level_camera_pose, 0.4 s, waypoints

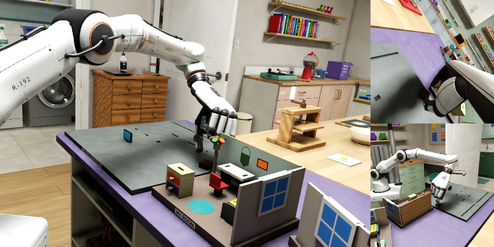R 102 309 878, -14 97 -22, 80 -2 -60, 28, tips 21 32 176, 21 101 178, 9 62 106, -14 57 94, -30 56 84. Base. Camera 378, 2 26 96, 100 -10 0
R526577469486597478580498440028t500500500i500500500m500500500r500500500l500500500 B500500500

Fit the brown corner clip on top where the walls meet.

R525585469485596478580499440028
